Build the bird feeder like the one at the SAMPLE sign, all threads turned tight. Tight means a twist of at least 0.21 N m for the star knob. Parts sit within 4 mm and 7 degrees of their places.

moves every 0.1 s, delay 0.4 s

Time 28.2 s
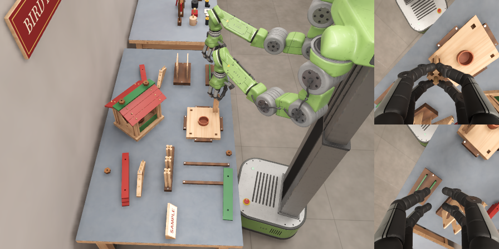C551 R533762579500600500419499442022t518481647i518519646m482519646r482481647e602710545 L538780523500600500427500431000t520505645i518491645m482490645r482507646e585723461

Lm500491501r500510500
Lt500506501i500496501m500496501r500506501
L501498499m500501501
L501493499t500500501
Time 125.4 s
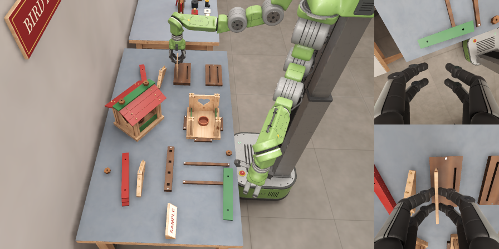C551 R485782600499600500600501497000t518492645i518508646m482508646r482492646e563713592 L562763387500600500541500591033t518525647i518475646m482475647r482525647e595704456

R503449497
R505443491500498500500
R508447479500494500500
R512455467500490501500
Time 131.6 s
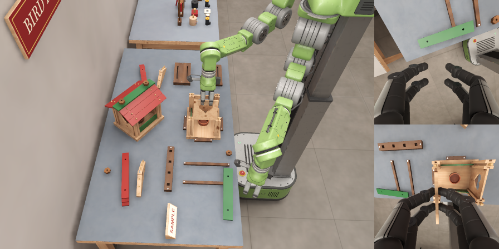C551 R521752487500599487502513599000t518492645i518508646m482508646r482492646e576700550 L562763387500600500541500591033t518525647i518475646m482475647r482525647e595703457

hold
R502499501500500501500
hold
hold
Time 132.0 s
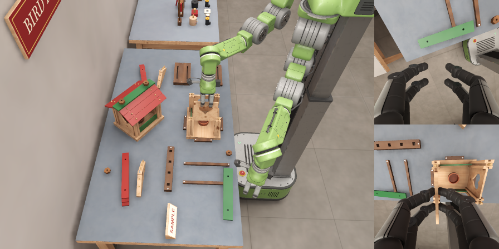C551 R521753486500600492503508600000t518492645i518508646m482508646r482492646e575697546 L562763387500600500541500591033t518525647i518475646m482475647r482525647e595703457

hold
R501500500501500500500
R501502499502500500500
R501509497503500500500
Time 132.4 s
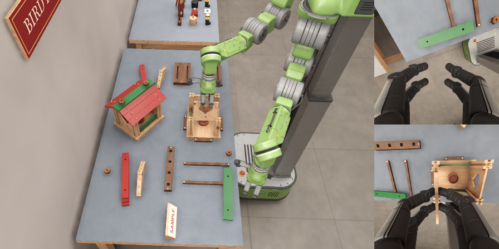C551 R521753486499600493503507600000t518492645i518508646m482508646r482492646e575697546 L562763387500600500541500591033t518525647i518475646m482475647r482525647e595703457

R501516496504500500500
R501525497504500500500
R501532498503500500500
R501536500
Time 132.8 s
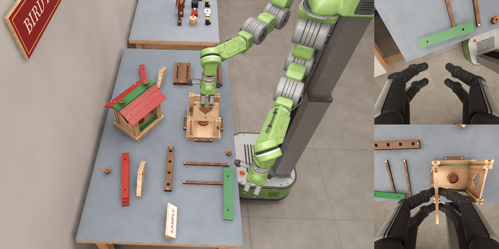C551 R521754485499600495502505600000t518492645i518508646m482508646r482492646e575697545 L562763387500600500541500591033t518525647i518475646m482475647r482525647e595703457

R501535501
R501531501
R501525501
R501516501500500501500
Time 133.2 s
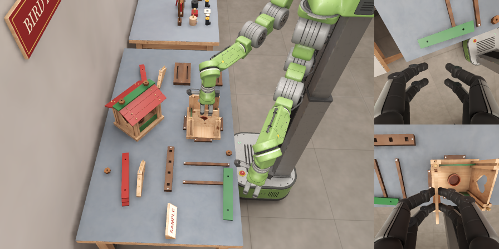C551 R521766483500600501503499600000t518492645i518508646m482508646r482492646e573698541 L562763387500600500541500591033t518525647i518475646m482475647r482525647e595703457

R501508501
hold
R501500501
hold
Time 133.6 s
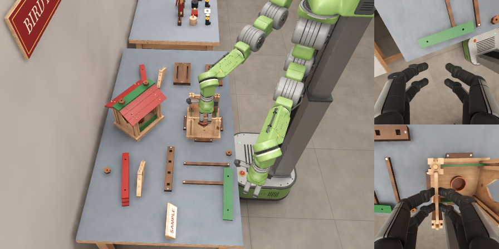C551 R521779483500600501503499600000t518492645i518508646m482508646r482492646e572703540 L562763387500600500541500591033t518525647i518475646m482475647r482525647e595703457

hold
Rt500510495i500484492m500484492r500516492
Rt500501500i500499500m500499500r500501500
Rt500499500i500501500m500501500r500499500
Rt500499500i500501500m500501500r500499500
Rt500498499i500501499m500501499r500499499
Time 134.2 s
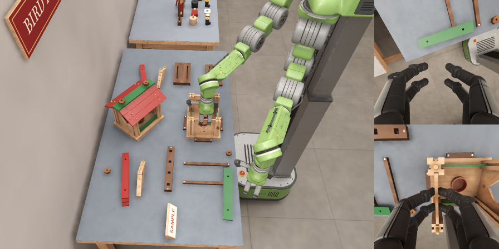C551 R520780483500600501503499600001t518492646i518509646m482509646r482492646e572703540 L562763387500600500541500591033t518525647i518475646m482475647r482525647e595703457

Rt500498500i500502500m500502500r500498500
Rt500492500i500507500m500508500r500491500
hold
Rm500505500r500494500
R502497501
R501493501
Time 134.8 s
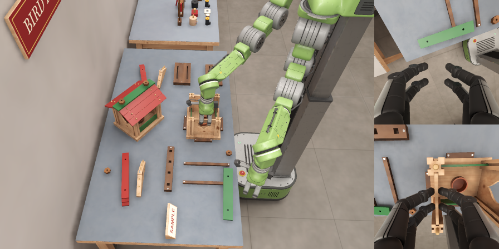C551 R521781483500600501503499600006t518489646i518511646m482511646r482490646e572703540 L562763387500600500541500591033t518525647i518475646m482475647r482525647e595703457

R501488502t500500501
R501481506500501500500
R501475511500502500500
R499475523500503500500
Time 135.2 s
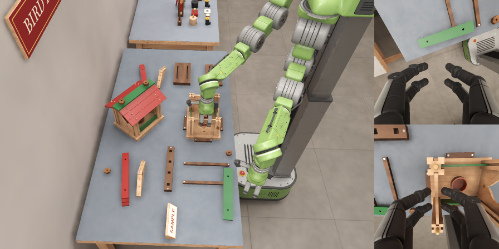C551 R521780483500600501503499600019t518482646i518517646m482518646r482482646e572703540 L562763387500600500541500591033t518525647i518475646m482475647r482525647e595703457

R497478537500506499500
R496483550500509499500
R495487558500510500500
R495491563501512500500
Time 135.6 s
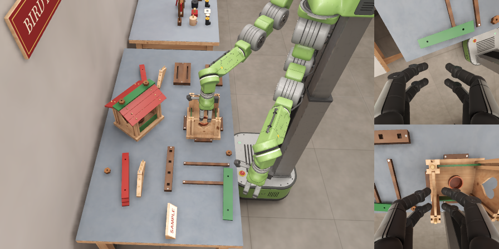C551 R520773485499600500504500600019t518482647i518517646m482518646r482482646e573703542 L562763387500600500541500591033t518525647i518475646m482475647r482525647e595703457

R495493564501514499500
R495494563501515499500e511500531 Le499501499
R494494563501515500500
R494495563501516500500
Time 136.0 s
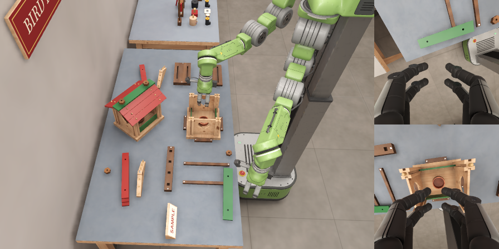C551 R519765505499600499515501599019t518482647i518518646m482518646r482482646e578706556 L562763387500600500541500591033t518525647i518475646m482475647r482525647e595703457

R494496564501517499500
R494494565501518499500
R495494564501518500500
R495495565501518500500
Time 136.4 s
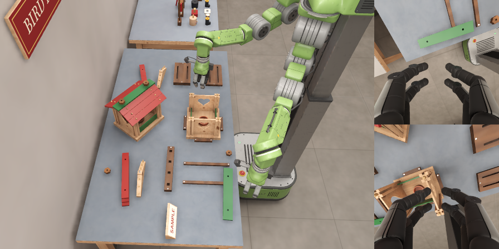C551 R516762532499600499536501593019t518482647i518518646m482518646r482482646e584707570 L562763387500600500541500591033t518525647i518475646m482475647r482525647e595703456

R494495564501518500500
R494494564501518500500
R495495564501518499500
R495495564501518499500
